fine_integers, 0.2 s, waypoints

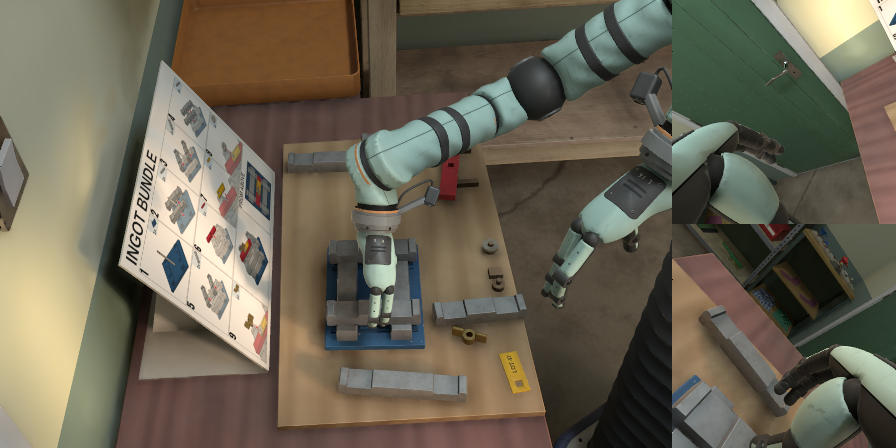R 532 -299 100, 8 -3 -100, 58 82 2, 39, tips 12 14 104, 18 65 105, 3 65 105. L 468 -36 403, 0 0 -100, -100 0 0, 81, tips 13 10 103, 18 -89 104, 3 -90 105. Base. Camera 885 228 962, -33 -59 -74, -84 54 -5
53158,-29937,9967,9298,29156,-48,3934,1235,1352,10443,1797,6549,10526,338,6542,10542,46841,-3585,40276,22214,-22213,-48,8060,1270,1030,10332,1783,-8902,10427,341,-8951,10525,0,0,0

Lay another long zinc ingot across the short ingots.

54082,-25292,8767,9415,27696,-513,4154,1241,1208,10443,1796,6674,10526,340,6660,10540,46841,-3542,40277,22205,-22207,-51,8060,1270,1030,10332,1783,-8902,10427,341,-8951,10525,-15,2,2
